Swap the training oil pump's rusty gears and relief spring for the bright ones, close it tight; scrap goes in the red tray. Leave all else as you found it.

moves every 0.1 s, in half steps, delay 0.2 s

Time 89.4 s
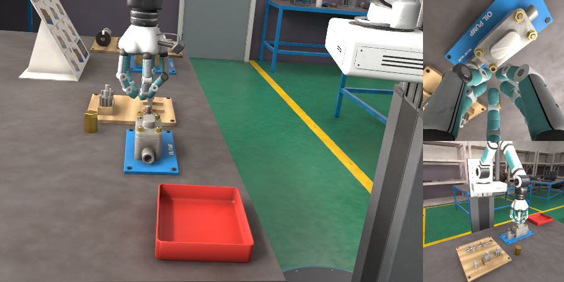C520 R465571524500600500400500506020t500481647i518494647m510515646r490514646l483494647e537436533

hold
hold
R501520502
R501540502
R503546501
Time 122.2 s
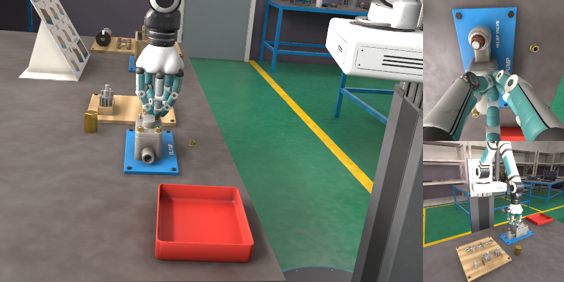C520 R475581526500600500574500433001t500493646i510496649m506508649r494507646l488496648e536437533

R502508499500424500500
R502508499500466500500
hold
hold
R504496498t500502499i493502496m495494496r503496498l507502496
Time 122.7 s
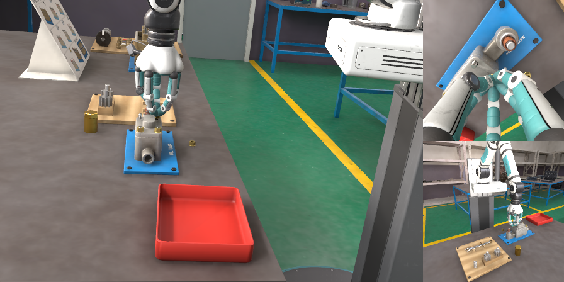C520 R475581526500600500600500491001t500494645i511497648m507508647r495508645l489497647e536437533

R504484498500508500500t500500499i498500499m499499499r501499499l502500499
R503482501500544500500t500496501i502499500m501502500r498503501l498500500
R503486501498582501500t500492501i504499499m503504499r496506501l496499499
R503492501498600501500t500489501i506498498m504506499r494508501l494498499
R501494502500602500500l496498499
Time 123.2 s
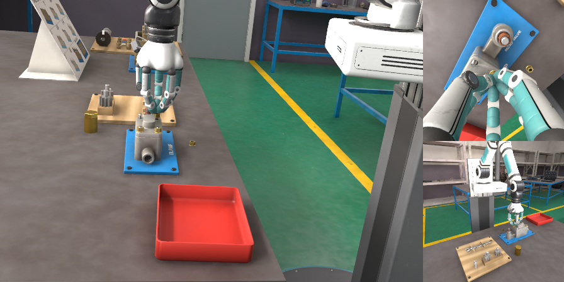C520 R475579525500600500595500469005t500492645i513496649m508510648r493509646l487496648e537436533

R501494502500602500500i503499499r497504500
R501492502500604500500m501502500r500501500
R503492501500604500500
R501492502500602500500
R501494502500602500500
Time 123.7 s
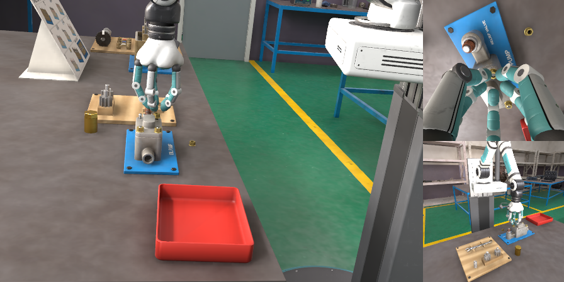C520 R475577525500600500528500404021t500482646i518494646m511515647r489516646l482494647e538435533

R501494502500604500500
R503494501500604500500
R503492503498604501500
R502494504498604501500
R502494504500602500500
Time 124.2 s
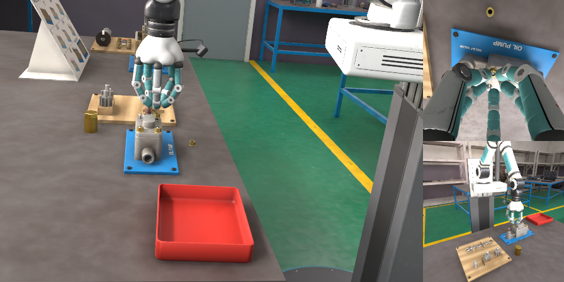C520 R475576525500600500436500423021t500482646i518495646m511515647r489516646l482494647e539434533

R503494501500602500500
R503492501500604500500
R503492501500604500500
R501494502500602500500
R503494501500602500500
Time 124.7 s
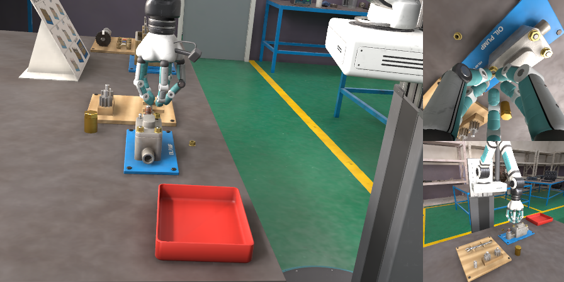C520 R475574526500600500400500510021t500482646i518495646m511515647r489516646l482494647e540433534

R503492503500604500500
R503492503498604501500
R503494501498604501500
R503494501500602500500
R503492501500602500500
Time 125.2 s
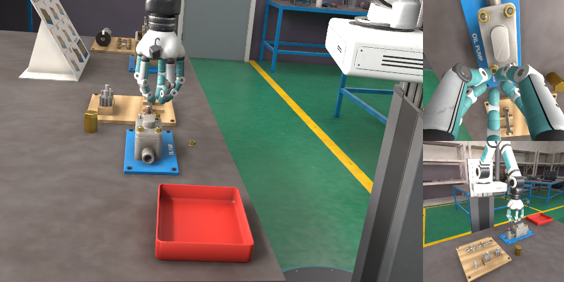C520 R475573526500600500444500583021t500482646i518495646m511515647r489516646l482494647e540433534

R503492501500604500500
R503494501500604500500
R501494502500602500500
R501494502500602500500
R503492501500604500500
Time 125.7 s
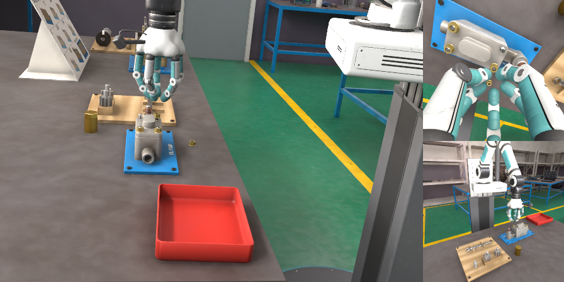C520 R475572526500600500546500589021t500482646i518495646m511515647r489516646l482494647e541432534

R503492501500594500500
R503496501500556500500
hold
hold
R503504501l501501500
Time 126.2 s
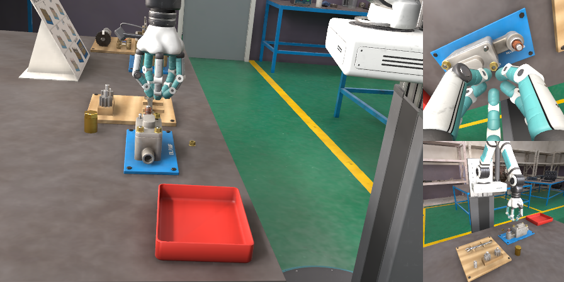C520 R475571525500600500594500535021t500482646i518495646m511515647r489516646l482494647e542431534

R503532501t500503500i497501500m498497500r502497500l504502500
R503558501t500504500i496501500m497496500r502496500l505502500
R501556502t500504500i496501500r502496500l505502499
R501534502501500502500t500504500i495501500m497496500r503496500l506502499
R503512503501498502500t500504500i495501500m497496500r503496500l505502500
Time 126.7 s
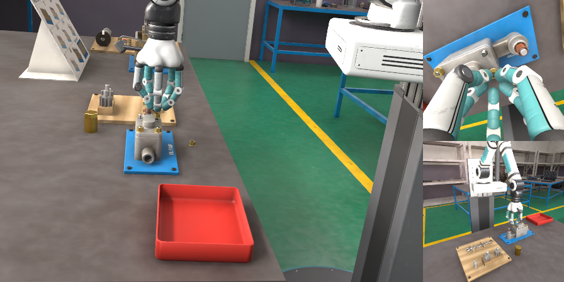C520 R475579525501600500594499535015t500485646i515495647m509513647r491513647l486495647e538435533

R503502501500490500500t500502500i499500500m497496500r503496500l500499500
R503500501500454500500t500499500m500500499r503495500l499499500
R503502501500416500500t500503498i494502497m496495497r503496497l506502497
R503502501500396500500t500510495i485504492m491487491r508489492l515506492
R501500502500392500500t500516490i476506485m487480485r514483484l523508485
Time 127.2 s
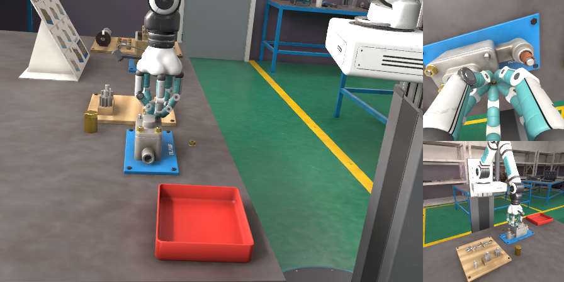C520 R475582526500600500583500556010t500486647i514496647m508511648r492509648l488496647e535437533

R503500501500394500500t500516490i475507483m486478482r516480482l525508482
R501502502500394500500t500513492i479505486m489481485r515484485l522506485
R501506502499392498500t500509495i482505488m489484488r512487488l517506488
R501506502499392498500t500494503i502498501m502501501r500503501l497499501
R503506501500394500500t500498503
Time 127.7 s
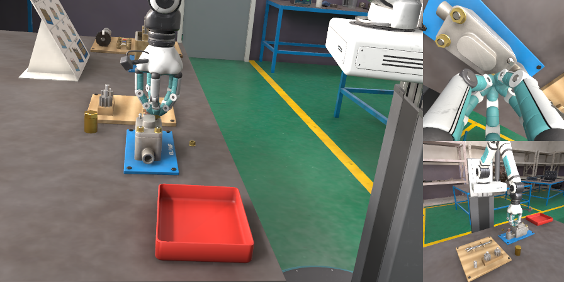C520 R475581526500600500498500600001t500492644i510498645m505508645r494506645l492497645e536437533

R503506501500394500500t500500502l498500501
R503504501500392500500t500501499i497501498m499497498r503498498l504502498
R503504501500392500500t500504497i493500497m495492496r506494496l510503495
R501504502500394500500m496492496
R501504502500394500500i493502496m496493496l509503495
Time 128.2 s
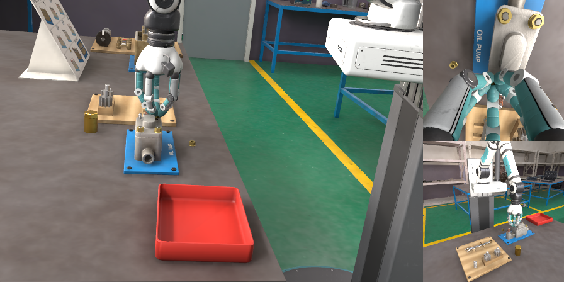C520 R475582526500600500415500553007t500489646i511497646m506510646r492509646l489496647e536437533

R503504501500394500500r505497497l508503496
R503504501500392500500
R503504501500392500500
R503504501500394500500i494502497r505496497
R503504501500394500500
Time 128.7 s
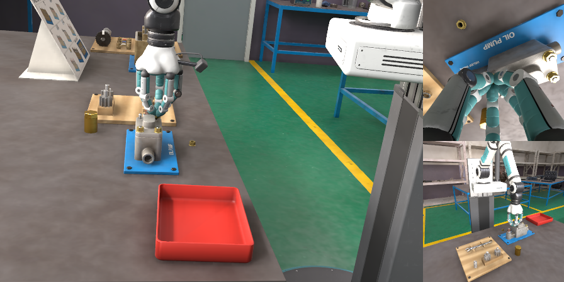C520 R475581526500600500410500457005t500489646i510497645m505508646r493507646l489495647e536437533

R503504501500394500500
R503504501500392500500
R503504501500392500500
R503504501500394500500
R503504501500394500500
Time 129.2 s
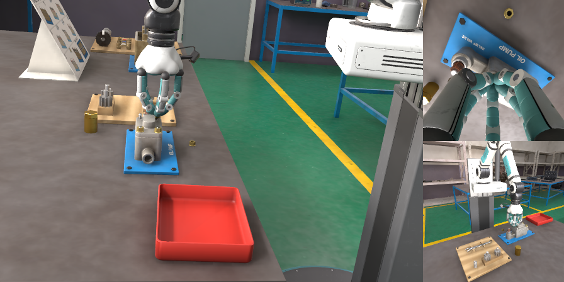C520 R475581525500600500487500401004t500489645i511497646m505509646r493507646l490495647e536437533

R503504501500396500500
R503504501500428500500
R503504501500470500500
hold
hold
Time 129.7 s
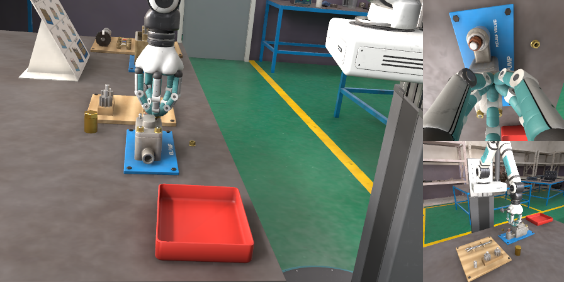C520 R475581525500600500562500422005t500489645i511497646m505509646r493507646l490495647e536437533

R503492501t500503499i494501497l507503496
R503482501500508500500t500500499i497500498m499498498r502499498l503502497
R503484501500542500500t500496500i503499500m502502500r499503500l498500499
R503490501500580500500t500495501i505498501m504504501r498505501l495500500
R503496501500598500500r498505501l496500500
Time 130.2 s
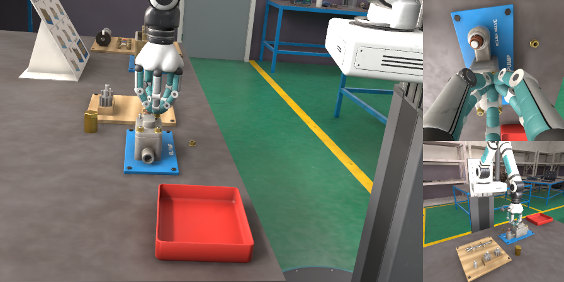C520 R475579525500600500558500418005t500489646i511497646m506509646r493508646l489495647e537436533

R501498502500602500500
R501500502500602500500
R502500504498602501500
R502498504498602501500m500501500
R501498502500602500500
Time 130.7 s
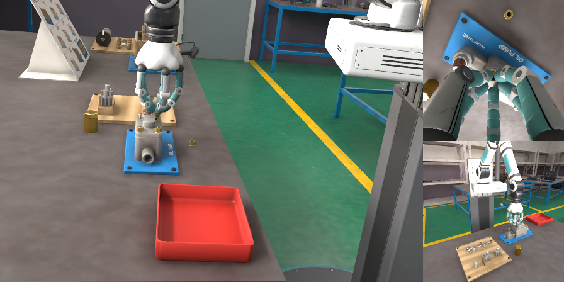C520 R475579525500600500470500405015t500484647i515495647m509512647r491513647l485495646e537436533

R503498501500602500500
R503500501500602500500
R502498504500602500500
R501498502500602500500
R503498501500602500500
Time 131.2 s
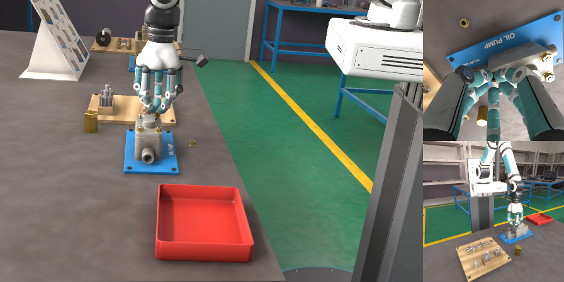C520 R475579526500600500404500470016t500484647i515495647m509513647r491513647l485495646e537436533

R503500501500602500500
R503498503500602500500
R503498503498602501500
R503498501499602503500
R503498501500602500500
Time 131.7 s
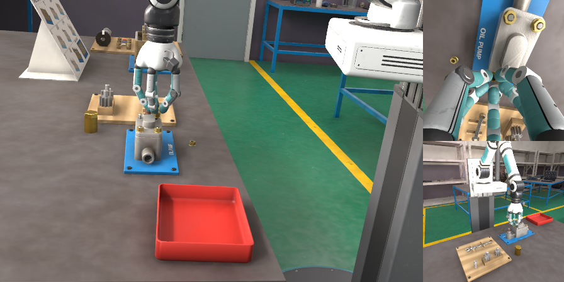C520 R475579526500600500421500562016t500484647i515495647m509513647r491513647l485495646e537436533

R503498501500602500500
R503500501500602500500
R503500501500594500500
R501498502500560500500
hold
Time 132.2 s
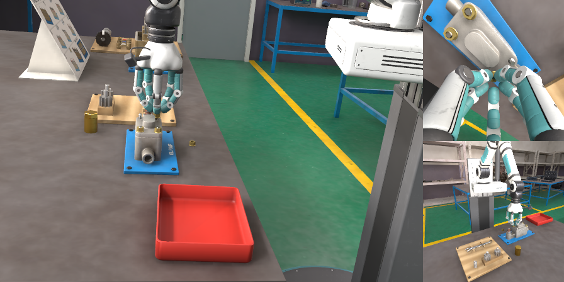C520 R475579526500600500505500600016t500484647i515495647m509513647r491513647l485495646e537436533

R503498501
hold
R503500501t500502500i498501500m499498500r501499500l501500500
R501508502t500505500i495502500m497495500r503496500l505501500
R501516502t500505500
R503512501t500505500i495502500m497495500r503496500
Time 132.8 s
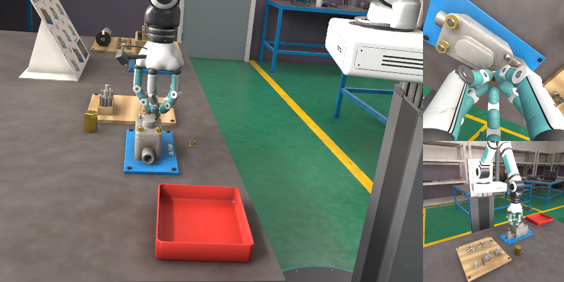C520 R475579526500600500522500597016t500484647i515495647m509513647r491513647l485495646e537436533

R503502501500490500500t500501500i499500500m499499500r503495500l505502500
R503502503500452500500t500504498i494502497m496494496r504495497l506502497
R503504503500414500500t500506496i491503494m494491494r505493494l508503495
R503504501500396500500
R503504501500394500500i492502495m496492495
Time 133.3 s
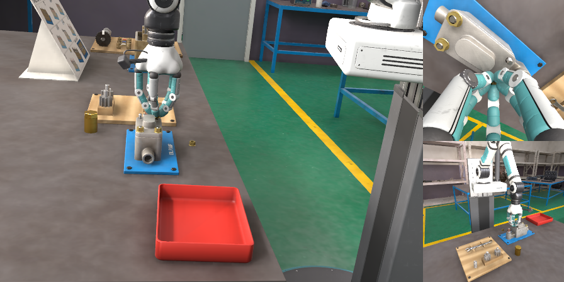C520 R475581526500600500507500600008t500488647i512497647m507510648r493509648l489496648e536437533

R503504501500394500500i494501497
R503504501500392500500i494501497m496493496
R503504501500392500500
R503504501500392500500
R503504501500394500500
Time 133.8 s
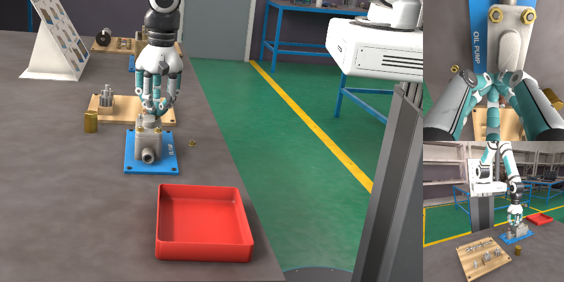C520 R475581526500600500421499561005t500490646i510497646m505509646r493508646l489496646e536437533

R503504501500394500500
R503504501500392500500
R501504502500392500500
R501504502500394500500
R503504501500394500500
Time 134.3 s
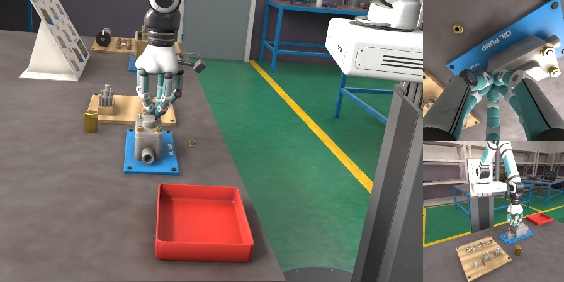C520 R475581525499600500406499467005t500490646i510497646m505509646r493508646l489496646e536437533

R503504501500392500500
R503504501500392500500
R503504501500392500500
R503504501501392502500
R503504501501394502500
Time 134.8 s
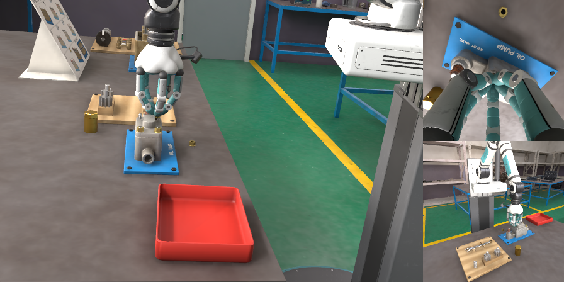C520 R475581525500600500476500403005t500490646i510497646m505509646r493508646l490496646e536437533

R503504501500394500500
R503504501500392500500
R503504501500392500500
R503504501500394500500
R503504501500396500500
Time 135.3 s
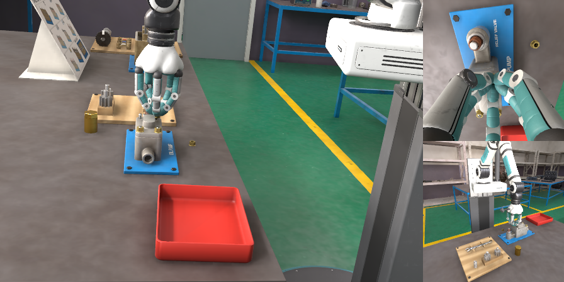C520 R475581525500600500569500428005t500490646i510497646m505509647r493508646l490496646e536437533

R503504501500428500500
R503504501498470501500
Rt500499501i501499501m501500500r499502501l499500501
Ri498500501
Rt500498500i502499501m502501500l499500500
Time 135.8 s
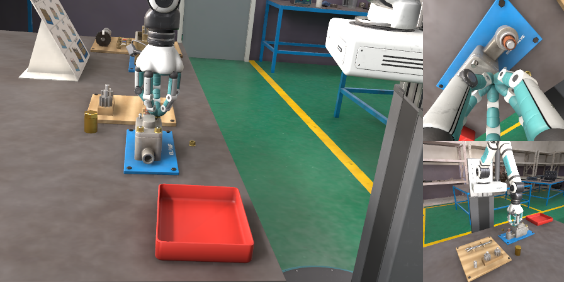C520 R475581526500600500600500491005t500490646i510497646m505509647r493508646l490496646e536437533

R503494501t500495499i505497500m503503499r498503500l496499499
R504484500500502500500t500491499i509496499m505506499r497505500l493497499
R503480501500536500500t500493500l494498500
R503482501500578500500t500497500i505499500m503503500
R503488501500598500500i501500501m501501501
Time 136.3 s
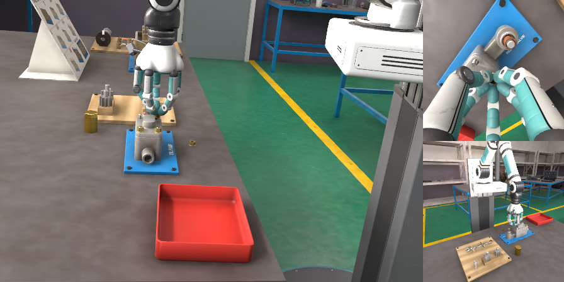C520 R475580525500600500600500490014t500484646i514495646m508512646r491512646l486496646e537436533

R500490500500602500500t500501500
R501488502500604500500
R501488502500604500500
R501490502500604500500
R501490502500604500500
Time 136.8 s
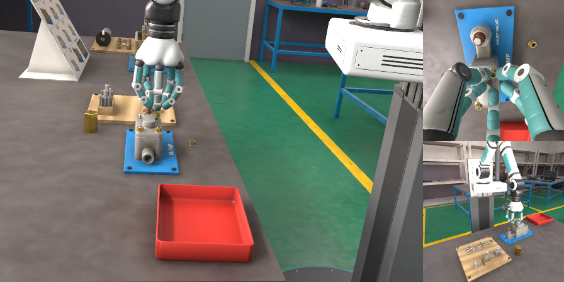C520 R475577525500600500557500418022t500481646i518494647m511515647r489515647l482494646e538434533

R503488501500604500500
R503488501500604500500
R501490502500604500500
R501490502500604500500
R502488504500604500500
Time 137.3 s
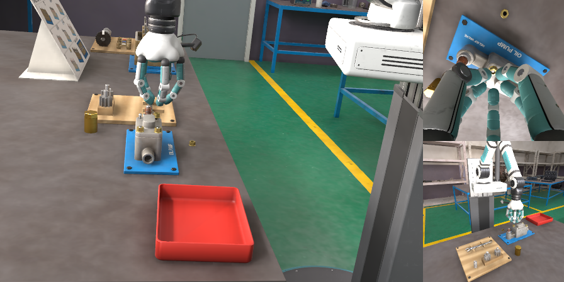C520 R475574525500600500464500407021t500481646i518494647m511515647r489515647l482494646e540433534

R503488503498604501500
R503490503498604501500
R503490501500604500500
R503490501500598500500
R503492501500560500500
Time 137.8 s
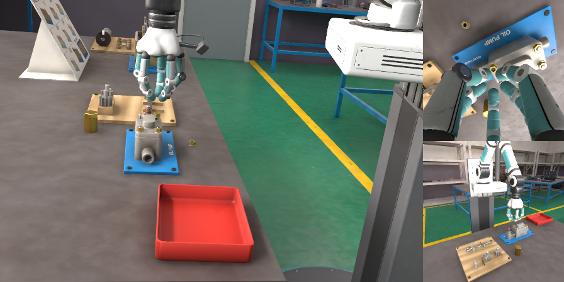C520 R475571526500600500402500479021t500481646i518494647m511515647r489515647l482494646e541432534

R502496504500520500500
R501498502
R503500501500500500500
hold
R503502501
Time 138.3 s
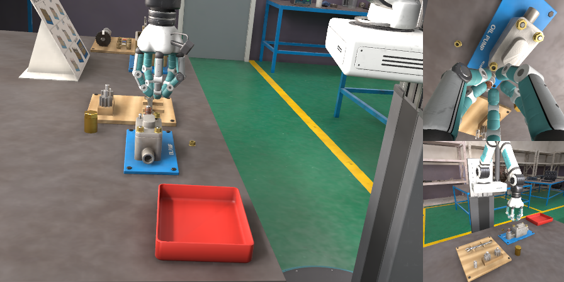C520 R475570526500600500403500525021t500481646i518494647m511515647r489515647l482494646e542431534

R503518501
R501536502
R501544502
R501540502
R503530501
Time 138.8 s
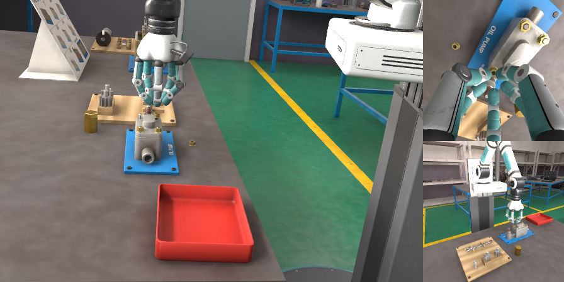C520 R475576526500600500403500525021t500481646i518494647m511515647r489515647l482494646e539433534

R503522503
R503512501
Ri503501501
R500500500
Ri505502502
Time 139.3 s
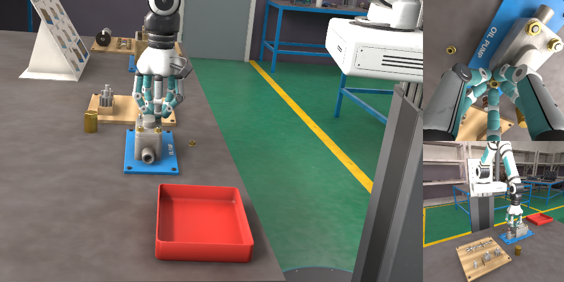C520 R475583526500600500403500525021t500481646i515493646m511515647r489515647l482494646e535438533

Rt500501500i503502502m499498500r501498500l501501500
Rt500504500i499503501m497496500r503496500l504502500
Ri498503501m497496500
Rt500504500i497503501m497496500r503496500l505501500
Rt500504501i497504501m496495500r503495500l505501500
Rt500504500i496504500r503495500l505501500
Ri501503500m499499499r501500499l501500500
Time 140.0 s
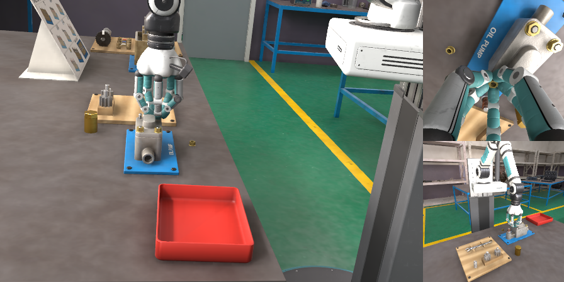C520 R475583525500600500403500525013t500485647i512493647m509511647r491512647l486496647e535438533

Rt500504497i494505495m495494495r505494495l506502496
Rt500508494i488506491m492489491r508490491l512504492
Rt500511493i484507490m489485489r511486490l516506490
R501498502t500509495i487506492m491488491r509489492l512505492
R501496502500492500500t500507496i490505494m493490493r507491494l510504494
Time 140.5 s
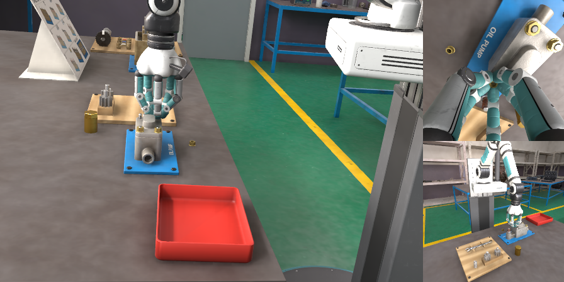C520 R475583526500600500403500525009t500487646i511494646m507510647r492510646l488496646e535438533

R501496502500486500500
R503496501500482500500l509504495
R503496501500482500500r507492494
R503494501500482500500
R501494502500482500500
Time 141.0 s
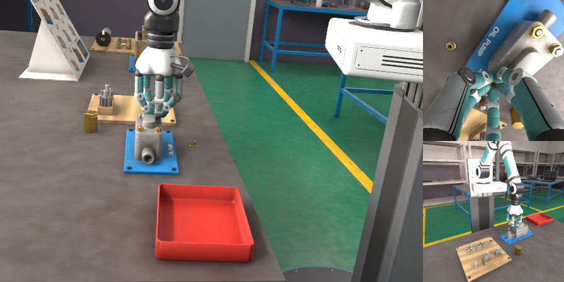C520 R475582526500600500401500514009t500487646i511494646m507510647r492510647l488496646e535438533

R503494501500482500500
R503492501498482501500
R503486503
R502478504500496500500i489504493m494489493r508492494
R501466502
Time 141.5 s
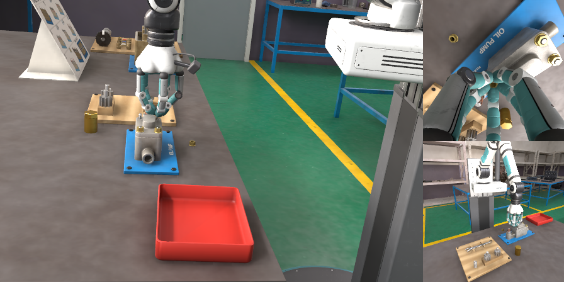C520 R475581525500600500400500498009t500487646i511494646m507510647r492510647l488496646e536437533

R503462501
R503474501
R503490501
hold
hold
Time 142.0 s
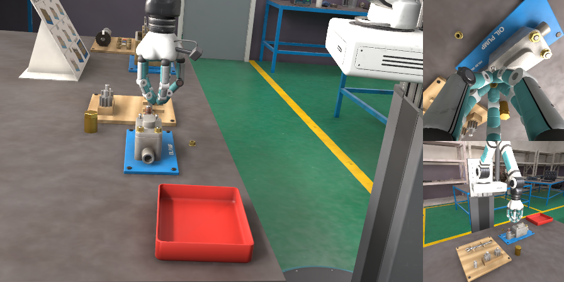C520 R475574526500600500400500497009t500487646i511494646m508510647r493510647l488496646e540433534

R516506528500538500500
R532516558501578502500
R541520574501598502500t500508495i488505493m493489492l510504494
R542522576500604500500t500509495i487505493m492487492r508490493l511505493
R543528573500606500500t500510494i485506491m491486490r509489492l513505492
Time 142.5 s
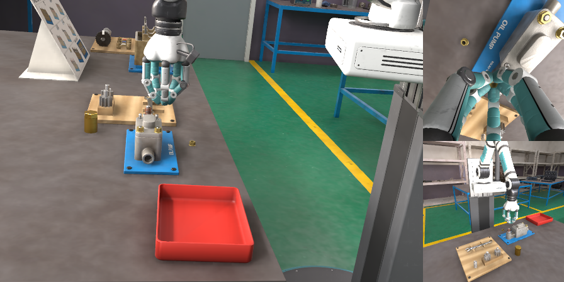C520 R479576533500600500406500534009t500487646i511494646m508510647r493510647l488496646e540432536

R540536570500608500500t500511494m490486490r510488491
R531552554500608500500
R521568535500604500500
R511572517500588500500
R505562507501566502500
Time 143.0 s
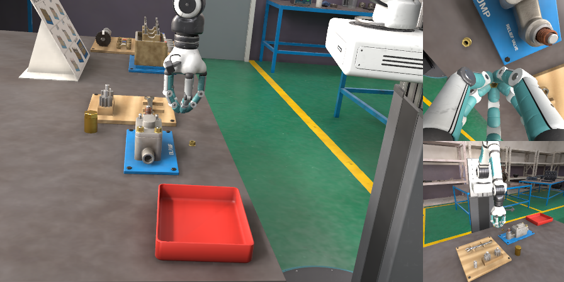C520 R489588551500600500479500598009t500488646i511494646m508510647r493510646l489497646e538434546

R503546501501536502500
R502530499500512500500
R502514499t501509495i487505492m492487491r508490493l510504494
Rt501507496i489504494m494489493r507492495l508503495
Rt501508496m493488493l509504495
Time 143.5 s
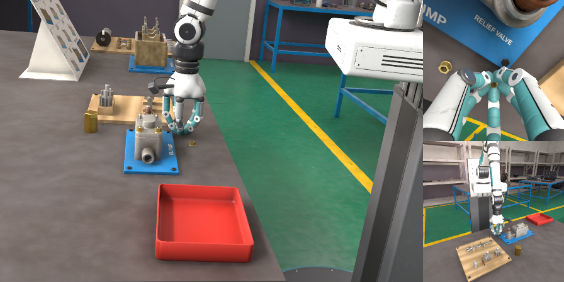C520 R489602552500600500520500598009t500488646i511494646m508510647r493510646l489497646e529445548

Rt501508496m493489493l508503495
Rt501506497i491503496m495491495r505494496l506503497
Rt500502499i497501499m498497499r502498499l502501499
R501498502t500500499i500500499m501500500r500501500l499500500
Rt500499500i501500500m500501500r500501500
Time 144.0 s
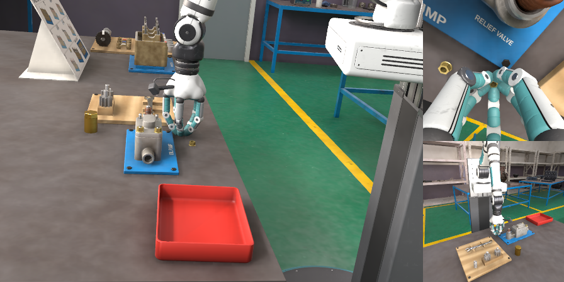C520 R489602552500600500520500598010t500487646i511494647m508510647r493510647l488496646e529445548

R501500502i501500499m501501499r499501499
Rt500499499l499500499
Rt500497499i503499499m502503499r498503499l497499499
Rt500495500i506499500m504506500r496505500l494498500
Ri506500500
